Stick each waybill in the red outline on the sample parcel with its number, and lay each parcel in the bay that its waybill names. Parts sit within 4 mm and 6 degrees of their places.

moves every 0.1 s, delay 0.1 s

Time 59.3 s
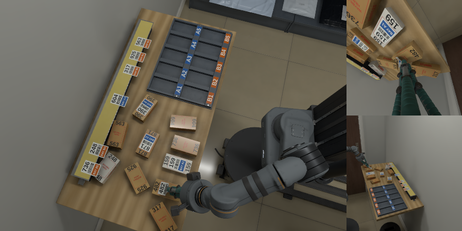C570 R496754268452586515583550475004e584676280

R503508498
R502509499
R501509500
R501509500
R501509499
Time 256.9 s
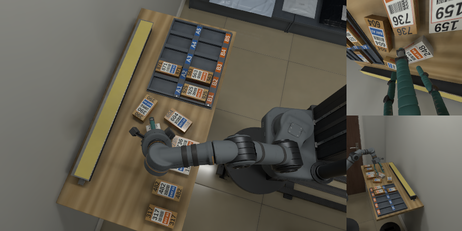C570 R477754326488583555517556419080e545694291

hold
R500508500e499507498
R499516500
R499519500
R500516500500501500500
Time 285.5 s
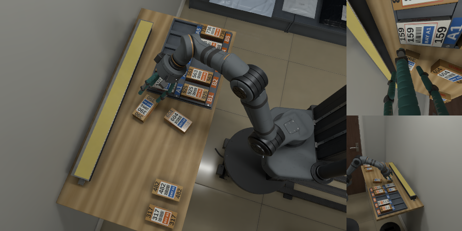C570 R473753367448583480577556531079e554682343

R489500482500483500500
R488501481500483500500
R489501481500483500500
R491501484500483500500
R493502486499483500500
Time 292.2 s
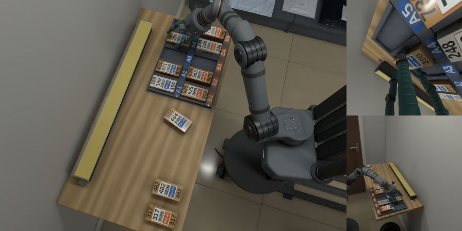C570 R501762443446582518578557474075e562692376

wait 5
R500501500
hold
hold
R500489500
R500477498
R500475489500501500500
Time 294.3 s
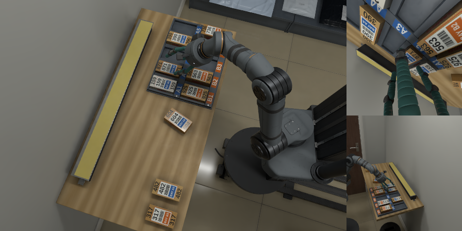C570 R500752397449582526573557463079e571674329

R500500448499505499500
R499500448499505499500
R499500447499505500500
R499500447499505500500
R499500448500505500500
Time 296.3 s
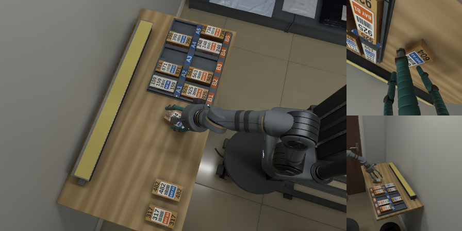C570 R499761343456583534566556450080e582672302

R500503500
hold
hold
R500500500500500500485
hold
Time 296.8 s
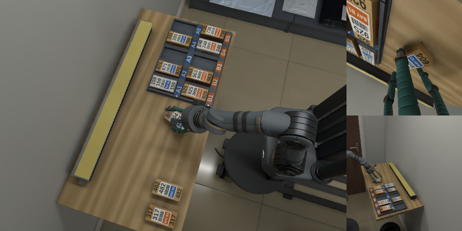C570 R499763343455583534566556450079e581673302

hold
hold
hold
hold
R500484501
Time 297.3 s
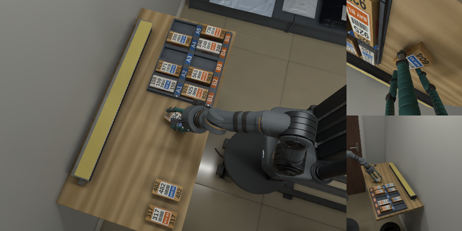C570 R499763343456583534566556450067e581673302

R500470506500499500500
R499470522500497500500
R497479540500495500500
R496488551500494500500
R496493554500494500500
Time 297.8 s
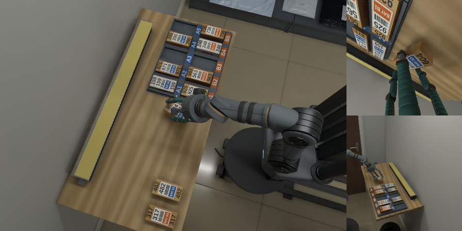C570 R498751355454583532568556453067e582671307

R497494554500493500500
R497494554500493500500e482505531
R497494554501493500500e482509532
R497495553501493500500e483509535
R497495554501493501500e483507541
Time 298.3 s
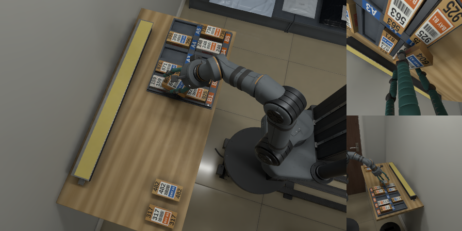C570 R497748383451583526573556461067e572674325

R497495555501493501500
R497494554501494500500
R497494552500494500500
R497498550500494501500
R497503547501494501500
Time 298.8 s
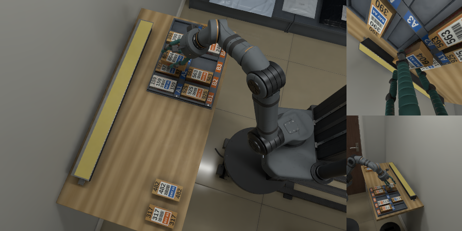C570 R495746412448583519578555470067e564679350

R498513532501496501500
R499522516
R499525505
R500523500
R501514500500500500500
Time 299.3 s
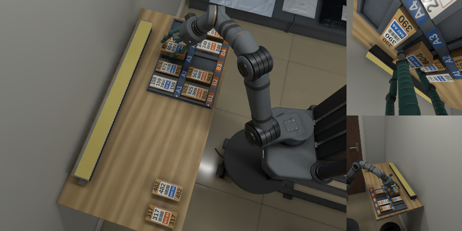C570 R495755424447583517579556474067e561684360

hold
hold
hold
R500500500
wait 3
R500504500
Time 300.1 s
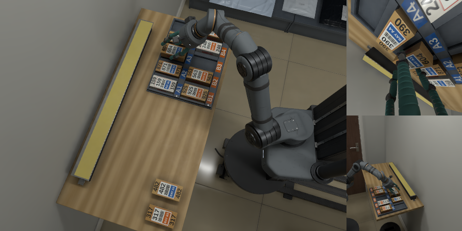C570 R495757424447583517579556474067e561684360

R500509500
R500511500
R500510500
R500507499
R500505499
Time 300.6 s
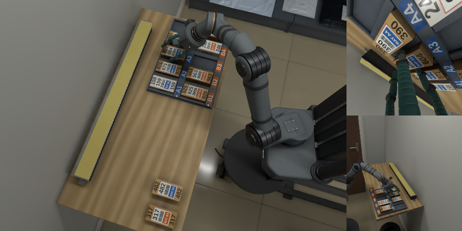C570 R495762424446583517579556474067e561686361

hold
hold
R500502500500500500512
hold
R500502500
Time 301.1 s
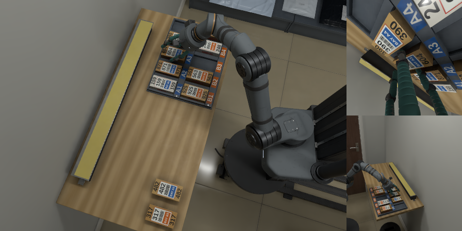C570 R495762424446582517578557475070e561686361

hold
hold
hold
R501489500
R501477498
R499475487
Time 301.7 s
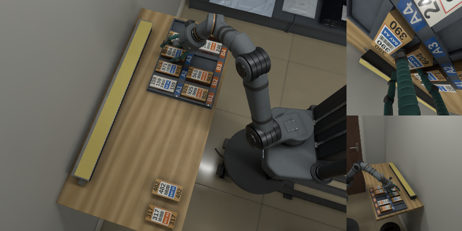C570 R495759424446582517578557474079e561684360

R498483472
R497492458
R496497449
R496499445
R497500445
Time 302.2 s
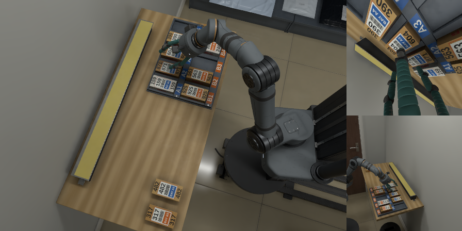C570 R493753405446582518578557475079e565678341

R497500445
R496500445
R496500445
R496500445
R496500445
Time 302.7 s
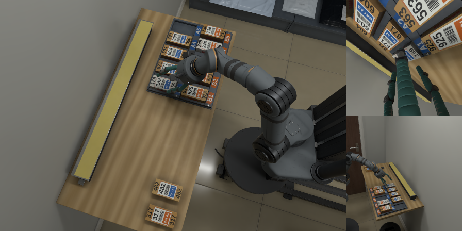C570 R491753375446582518578557474079e572673321

R496500445
R497500445
R497500445
R496500445
R496500445
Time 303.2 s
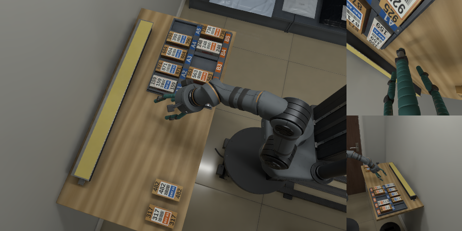C570 R489753346446582518578557475079e579671307

R496500445499499500500
R496500445
R496500445
R496500445
R496500445
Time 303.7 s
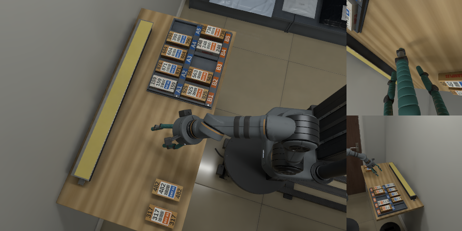C570 R487753316446583517579556475079e582672296

R496500445
R496500445
R497500445
R497500445
R496500445
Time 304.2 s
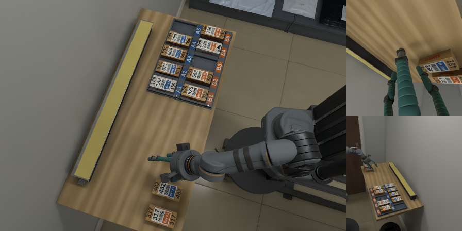C570 R485753287446583517579556475079e579676285

R496500445
R496500445
R496500445
R496501448e488518472
R496504458e490518476
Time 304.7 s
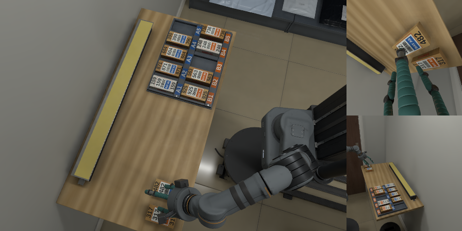C570 R483753257447583517579556475079e573684271

R498506470
R499505485
hold
hold
R500499500
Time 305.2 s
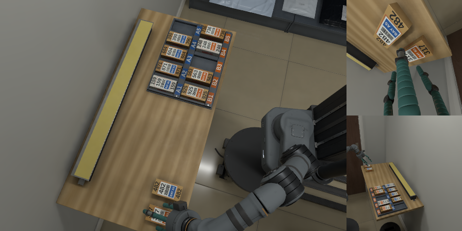C570 R482755247446583517579556475079e571687266

hold
hold
hold
R500509500
R500518500
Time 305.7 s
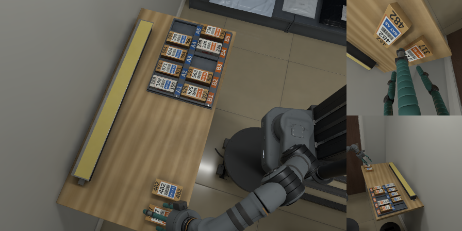C570 R482756247446583517579556475079e571688266

R500521499
R500517499
R500510500
hold
R500500500
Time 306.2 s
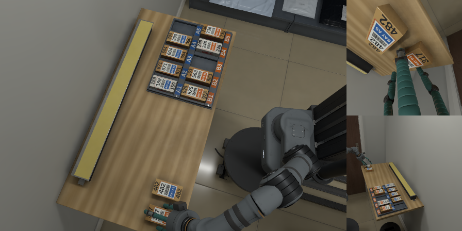C570 R482763247446583517579556475079e570690265

hold
hold
hold
R500500500500500500486
hold
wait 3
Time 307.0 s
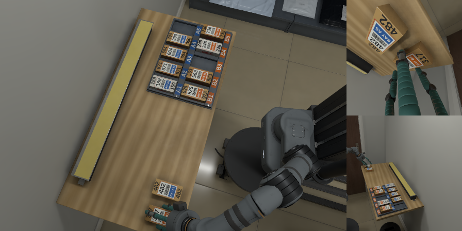C570 R482763246446583517579556475068e570690265

hold
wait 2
R500484500
R501469502
R504464514
R507470528
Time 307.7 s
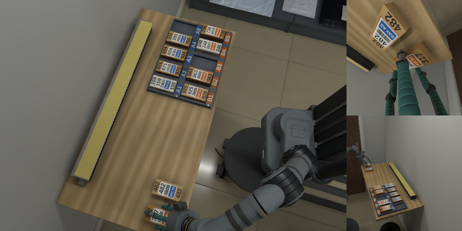C570 R482755247446583517579556475067e572686268

R511482542
R514493549
R515499551
R515499552
R515499552
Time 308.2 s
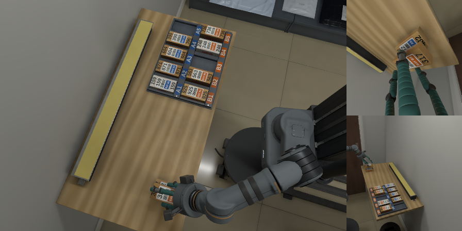C570 R489748271446582516579557475067e584676281

R515499552
R514500552
R514500552
R515499552
R515499552
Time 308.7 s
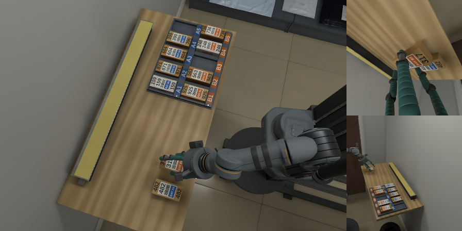C570 R496748296446582516579557475067e593671290

R515499552501501499500
R514500553
R514500552
R515499552
R515499552
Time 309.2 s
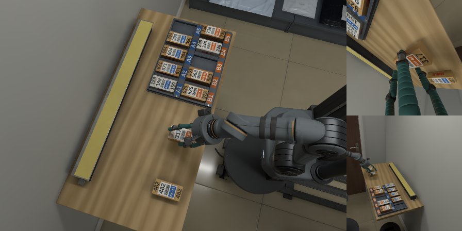C570 R505747326446582517579557475067e598669297

R514500553
R514500553
R515499552
R515499552
R515500552
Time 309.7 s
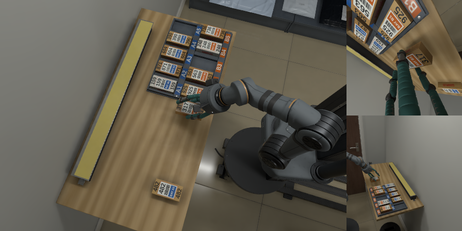C570 R513747354446582517578557475067e591669303

R514500552e484502527
R514499552
R516500551
R514500554
R514500553
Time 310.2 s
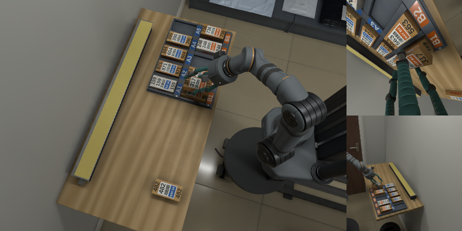C570 R521747382446583516579556475067e583671320

R515499551
R515500551
R513503548
R510511537
R507519524
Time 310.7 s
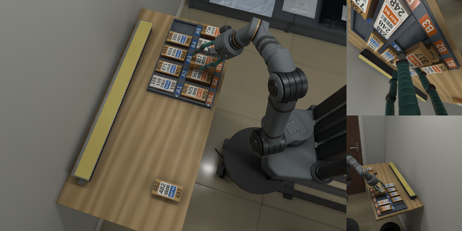C570 R528747409446583516579556475067e579675341

R503523511
R501523503
R500514499
hold
hold
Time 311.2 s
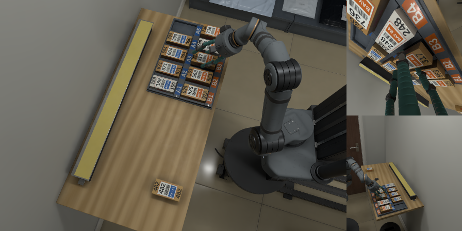C570 R530757413446582517579557475067e579677345

R500500500
hold
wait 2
R500504500500501500500
R500508500
R500510499500501500500
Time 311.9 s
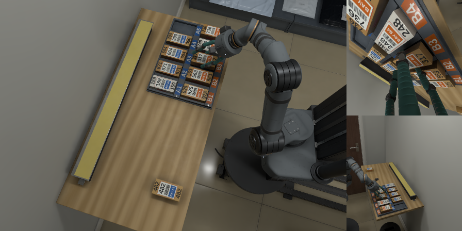C570 R530759413446583517578556474067e579677346

R501509500
R501507500
R500505500
R500503500
hold
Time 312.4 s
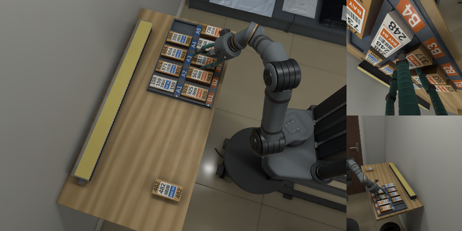C570 R530762413446582518578557474067e579678346

hold
R500502500500500500512
hold
hold
hold
hold
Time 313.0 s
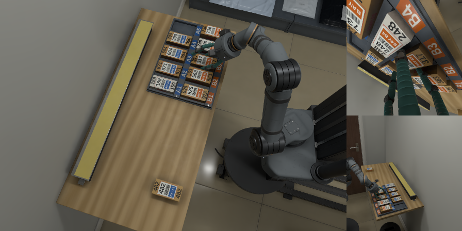C570 R530762413446582518578557474079e579678346

hold
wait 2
R500488500
R500476498
R497473490
R494478479
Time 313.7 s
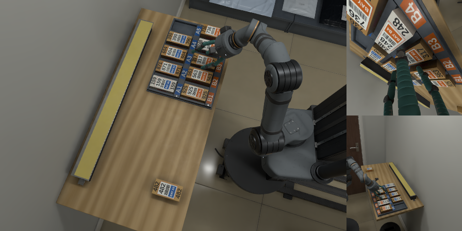C570 R529755412446582518578557474080e579676343

R489488464
R486496453
R485500448
R485500448
R485501449
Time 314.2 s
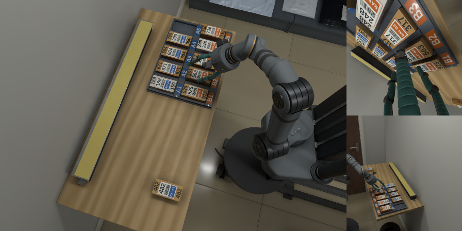C570 R522751388446582519578557474080e582671322

R485501449
R485501448499499500500
R485500448
R485500449
R485500449
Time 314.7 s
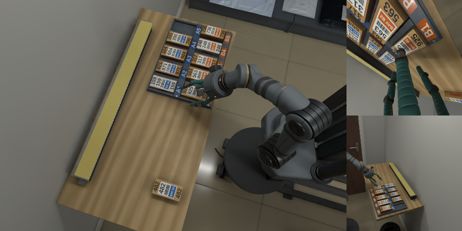C570 R515752363446582518578557474080e588669308

R485501448500499500500
R485501448
R485500448
R485500448
R485500448499500500500
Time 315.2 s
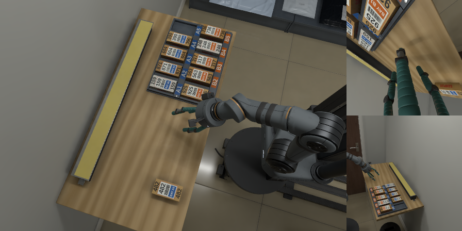C570 R506752333446582518579557475080e596669298

R485500448
R485501448
R485501448
R485500448
R485500449
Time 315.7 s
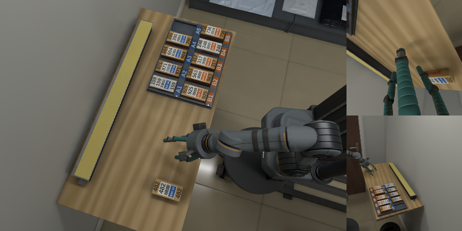C570 R498752305447583518579556475080e592671292

R485501449
R485501449499499500500
R485501449
R485502451
R488505460
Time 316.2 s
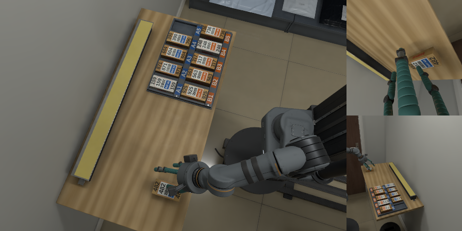C570 R489753278447583517579556475080e583676283

R492506472
R496504486
hold
hold
hold
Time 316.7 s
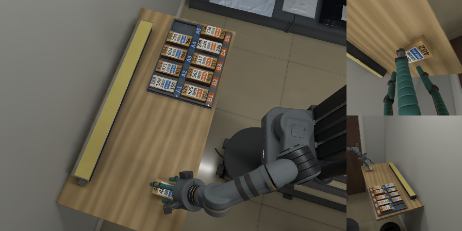C570 R487755270447583517579556475080e579678279

hold
R500508501
R500516501
R500518500
R501516500
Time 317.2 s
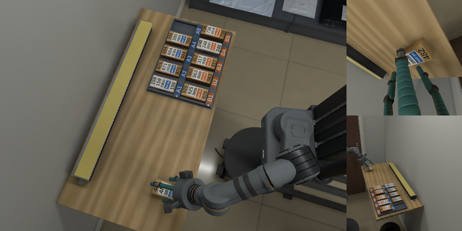C570 R487759271447583517579556475080e579678279

R501509500
hold
R500500500
hold
R500500500500500500485
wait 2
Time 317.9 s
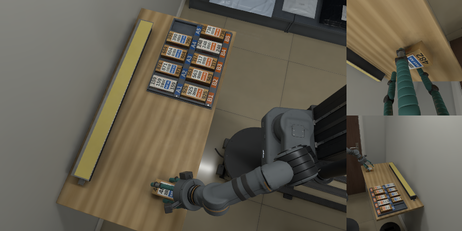C570 R487762271447583517579556475076e578679278

hold
hold
hold
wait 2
R500485505
R501473512
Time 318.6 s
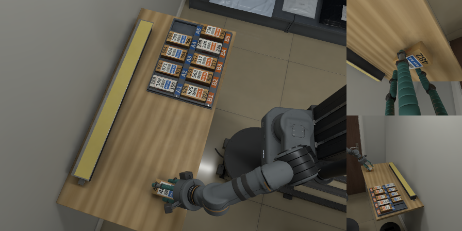C570 R487762270447583517579556475067e578679278

R503475529
R504486546
R505494555
R505496556
R506497555
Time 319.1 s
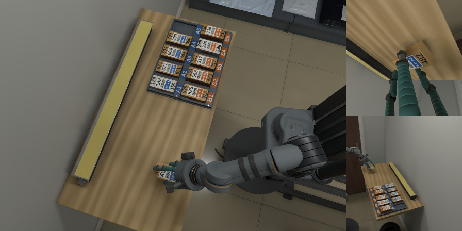C570 R489753291446583516579556475067e585673290

R506497555e507496516
R505497556
R506496555
R505497556
R505497556
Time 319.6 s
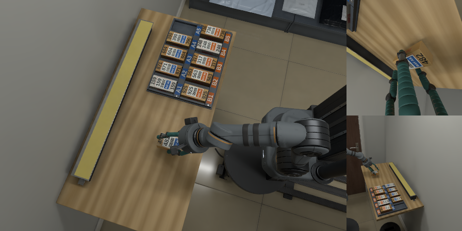C570 R493751320446583516579556475067e587671299

R506497555
R506497555
R506497555
R505497555
R505497555
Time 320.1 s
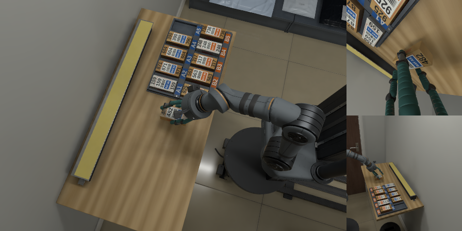C570 R496749350446583516579556475067e582670309

R505497556
R506497556
R506497555
R505497555
R505497555
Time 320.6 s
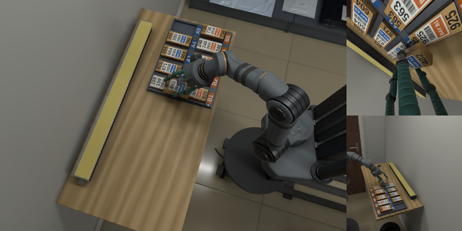C570 R499748380447583516579556475067e574672326

R505497555
R506497555
R506497555
R505496555e491513541
R505496555501501501500
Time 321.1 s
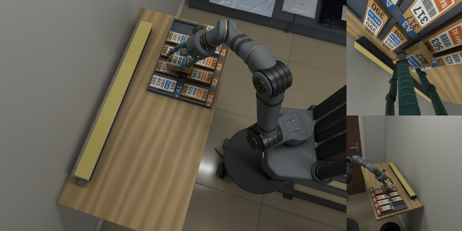C570 R502746409447583516579556475067e568676348

R506497555
R505497556
R505497556
R505496555
R505497554
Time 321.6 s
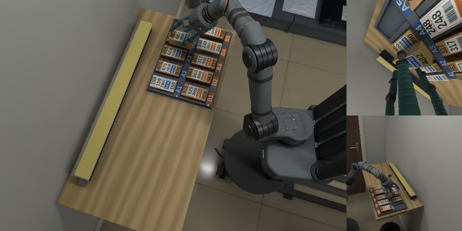C570 R505745439447583517579556475067e565684374

R505499553
R504504548
R503513534
R502522519
R500525506
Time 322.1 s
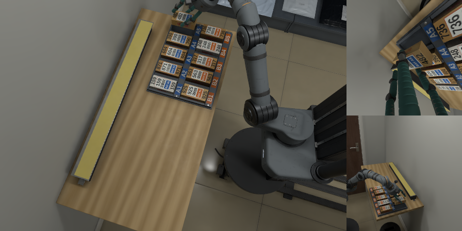C570 R508748462447583516579556475067e566693395

R500524501
R500515499
hold
hold
R500499500
